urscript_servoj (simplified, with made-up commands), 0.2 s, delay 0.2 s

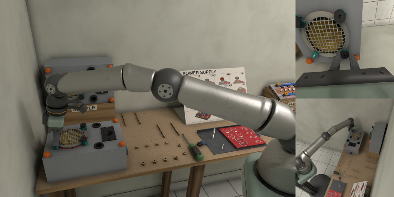R joints -4 71 3 32 0 68 152, 800 73 157, 15 6 -99, -54 84 -3, 23. Torso joints 566. Base. Camera 295 597 670, 26 -85 -45, -95 -31 4
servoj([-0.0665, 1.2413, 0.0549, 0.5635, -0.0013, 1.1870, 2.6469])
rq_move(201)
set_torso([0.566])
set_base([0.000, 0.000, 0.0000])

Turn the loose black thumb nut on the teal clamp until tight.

servoj([-0.0620, 1.2490, 0.0771, 0.5463, -0.0274, 1.2020, 2.8697])
rq_move(255)
set_torso([0.565])
set_base([0.000, 0.000, 0.0001])
